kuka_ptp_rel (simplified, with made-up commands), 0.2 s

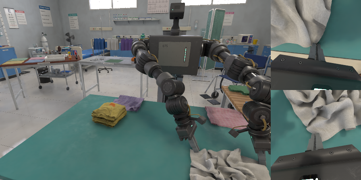R joints 85 -12 -117 36 -38 22 85, 688 102 797, 20 46 -87, 93 -37 2, 3. L joints 80 12 -77 21 -78 -30 -12, 710 345 796, 14 28 -95, -96 29 -5, 4. Torso joints 666. Base. Camera 1242 -55 1277, -91 -18 -37, -19 98 0

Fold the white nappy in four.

R: PTP_REL {A1 -0.07, A2 -0.06, A3 -0.04, A4 -0.11, A5 0.03, A6 0.01, A7 -0.02}
R: GRIP(6.7)
L: PTP_REL {A1 -2.35, A2 1.11, A3 13.13, A4 0.60, A5 0.27, A6 -11.94, A7 -4.82}
L: GRIP(7.0)
